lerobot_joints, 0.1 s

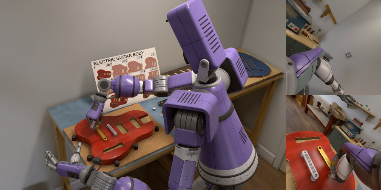R joints 73 2 -44 48 70 -76 -64, 548 54 76, -2 2 -100, -1 100 2, 5, tips 18 32 106, 18 60 108, 7 45 63, -10 42 56. L joints 6 26 49 115 83 -51 55, 430 432 309, 72 -70 0, -69 -71 12, 96, tips 15 12 123, 21 -106 124, 4 -106 125, -13 -107 122. Torso joints 489. Base. Camera -185 1080 1181, 35 -74 -58, -89 -46 5
{"right_j1.pos": 73.0, "right_j2.pos": 1.9, "right_j3.pos": -43.5, "right_j4.pos": 48.5, "right_j5.pos": 70.0, "right_j6.pos": -76.0, "right_j7.pos": -64.1, "right_grip.pos": 5, "right_thumb_x.pos": 17.6, "right_thumb_y.pos": 32.4, "right_thumb_z.pos": 106.1, "right_index_x.pos": 18.0, "right_index_y.pos": 60.4, "right_index_z.pos": 108.0, "right_middle_x.pos": 6.6, "right_middle_y.pos": 44.6, "right_middle_z.pos": 63.0, "right_ring_x.pos": -9.9, "right_ring_y.pos": 42.4, "right_ring_z.pos": 55.9, "left_j1.pos": 5.7, "left_j2.pos": 26.3, "left_j3.pos": 48.5, "left_j4.pos": 115.2, "left_j5.pos": 83.1, "left_j6.pos": -50.7, "left_j7.pos": 54.7, "left_grip.pos": 100, "left_thumb_x.pos": 15.0, "left_thumb_y.pos": 12.0, "left_thumb_z.pos": 123.1, "left_index_x.pos": 21.1, "left_index_y.pos": -105.6, "left_index_z.pos": 124.2, "left_middle_x.pos": 4.0, "left_middle_y.pos": -106.2, "left_middle_z.pos": 125.3, "left_ring_x.pos": -12.5, "left_ring_y.pos": -106.9, "left_ring_z.pos": 121.5, "t1.pos": 489.3, "forward.pos": 0.0, "left.pos": 0.0, "turn_left.pos": 0.0}

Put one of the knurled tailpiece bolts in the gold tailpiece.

{"right_j1.pos": 72.7, "right_j2.pos": 1.7, "right_j3.pos": -43.5, "right_j4.pos": 47.7, "right_j5.pos": 69.9, "right_j6.pos": -75.4, "right_j7.pos": -64.8, "right_grip.pos": 0, "right_thumb_x.pos": 17.6, "right_thumb_y.pos": 37.5, "right_thumb_z.pos": 103.8, "right_index_x.pos": 19.2, "right_index_y.pos": 53.4, "right_index_z.pos": 105.3, "right_middle_x.pos": 6.6, "right_middle_y.pos": 44.7, "right_middle_z.pos": 63.0, "right_ring_x.pos": -9.9, "right_ring_y.pos": 42.0, "right_ring_z.pos": 56.2, "left_j1.pos": 5.7, "left_j2.pos": 26.3, "left_j3.pos": 48.5, "left_j4.pos": 115.2, "left_j5.pos": 83.1, "left_j6.pos": -50.7, "left_j7.pos": 54.7, "left_grip.pos": 100, "left_thumb_x.pos": 15.0, "left_thumb_y.pos": 12.0, "left_thumb_z.pos": 123.1, "left_index_x.pos": 21.1, "left_index_y.pos": -105.6, "left_index_z.pos": 124.2, "left_middle_x.pos": 3.9, "left_middle_y.pos": -106.2, "left_middle_z.pos": 125.3, "left_ring_x.pos": -12.6, "left_ring_y.pos": -106.9, "left_ring_z.pos": 121.5, "t1.pos": 489.4, "forward.pos": -0.1, "left.pos": -0.2, "turn_left.pos": 0.0}
